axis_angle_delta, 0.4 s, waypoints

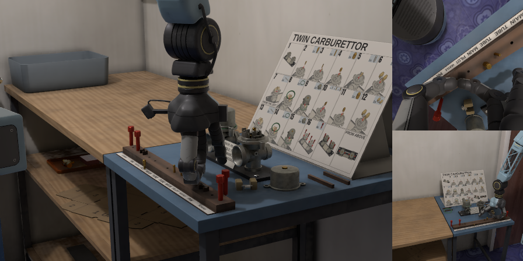R 575 21 828, -1 0 -100, 78 63 0, 0, tips 0 -12 158, 30 120 161, 0 9 160, -30 120 161. Base. Camera -172 -953 1232, 59 77 -24, 79 -62 -3

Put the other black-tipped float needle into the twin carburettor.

position: 0.0 0.0 0.6; thumb: 0.0 0.2 -0.2; index: 0.0 -1.3 0.8; middle: 0.0 -0.5 -0.3; ring: 0.0 -1.3 0.8
base: 0.0 0.0 0.0
